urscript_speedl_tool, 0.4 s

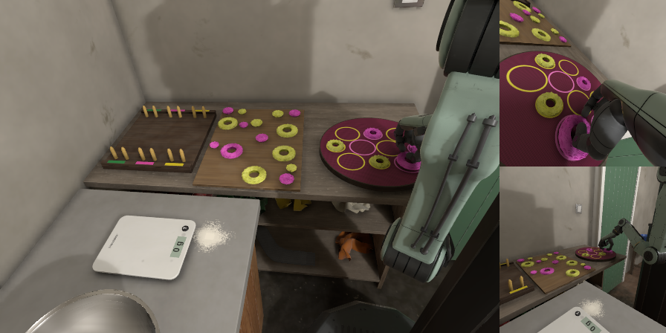R 409 607 707, -1 100 0, -16 0 99, 7, tips 22 37 129, 24 72 130, 8 54 76, -14 52 68. Base. Camera 642, -5 66 75, 100 8 0

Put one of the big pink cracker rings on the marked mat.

speedl(in_tool([-0.001, 0.000, 0.020, 0.00, 0.00, 0.00]), a=5)
rq_move(255)
set_thumb([0.000, -0.007, 0.005])
set_index([-0.003, 0.008, 0.005])
set_middle([0.000, -0.003, 0.008])
set_ring([0.000, -0.005, 0.008])
set_base([0.000, 0.000, 0.000])
